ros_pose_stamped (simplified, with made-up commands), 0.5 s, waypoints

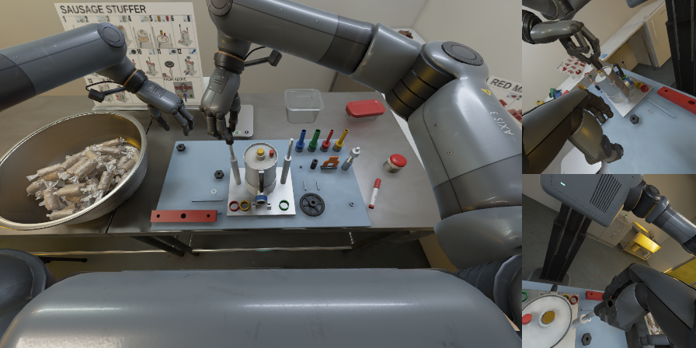R 463 80 303, -1 1 -100, -87 49 2, 13, tips 17 31 123, 25 60 125, 6 60 124, -14 42 56. L 545 259 233, -1 0 -100, 16 99 0, 50, tips 17 -13 124, 27 -80 125, 6 -80 124, -13 -40 66. Base. Head 0 58. Camera 119 0 653, 52 0 -85, -1 -100 0
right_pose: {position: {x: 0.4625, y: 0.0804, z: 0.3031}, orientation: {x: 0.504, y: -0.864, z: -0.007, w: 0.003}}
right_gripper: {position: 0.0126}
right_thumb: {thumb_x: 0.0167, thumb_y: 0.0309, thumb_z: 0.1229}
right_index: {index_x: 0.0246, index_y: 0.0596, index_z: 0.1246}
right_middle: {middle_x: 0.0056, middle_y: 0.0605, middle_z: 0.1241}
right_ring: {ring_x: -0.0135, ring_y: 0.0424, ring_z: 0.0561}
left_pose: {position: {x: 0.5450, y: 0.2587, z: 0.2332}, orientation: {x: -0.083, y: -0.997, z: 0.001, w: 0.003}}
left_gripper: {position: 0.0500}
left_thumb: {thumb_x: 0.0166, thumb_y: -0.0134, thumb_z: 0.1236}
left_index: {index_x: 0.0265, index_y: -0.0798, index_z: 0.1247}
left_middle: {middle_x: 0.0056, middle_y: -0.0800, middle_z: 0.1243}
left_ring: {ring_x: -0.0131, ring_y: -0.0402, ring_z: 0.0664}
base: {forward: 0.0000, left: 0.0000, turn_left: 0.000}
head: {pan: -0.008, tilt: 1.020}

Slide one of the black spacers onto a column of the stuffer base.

right_pose: {position: {x: 0.4623, y: 0.0808, z: 0.2789}, orientation: {x: 0.504, y: -0.864, z: -0.007, w: 0.003}}
right_gripper: {position: 0.0000}
right_thumb: {thumb_x: 0.0186, thumb_y: 0.0454, thumb_z: 0.1187}
right_index: {index_x: 0.0237, index_y: 0.0520, index_z: 0.1221}
right_middle: {middle_x: 0.0056, middle_y: 0.0544, middle_z: 0.1218}
right_ring: {ring_x: -0.0134, ring_y: 0.0424, ring_z: 0.0561}
left_pose: {position: {x: 0.5451, y: 0.2587, z: 0.2332}, orientation: {x: -0.083, y: -0.997, z: 0.001, w: 0.003}}
left_gripper: {position: 0.0504}
left_thumb: {thumb_x: 0.0168, thumb_y: -0.0132, thumb_z: 0.1235}
left_index: {index_x: 0.0265, index_y: -0.0799, index_z: 0.1247}
left_middle: {middle_x: 0.0056, middle_y: -0.0805, middle_z: 0.1242}
left_ring: {ring_x: -0.0131, ring_y: -0.0398, ring_z: 0.0664}
